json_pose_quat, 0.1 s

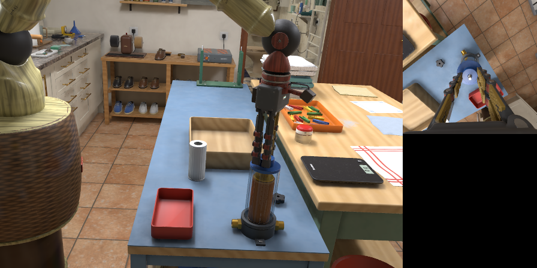R 644 -362 223, 0 0 -100, -74 -67 0, 39. Base. Camera 241 -1096 597, 28 88 -37, 96 -28 5
{"arm": {"position": [0.644, -0.362, 0.223], "rotation": [0.000, 0.913, -0.407, 0.000], "gripper": 0.039}, "base": [0.000, 0.000, 0.000]}

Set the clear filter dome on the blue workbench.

{"arm": {"position": [0.645, -0.363, 0.242], "gripper": 0.028}}
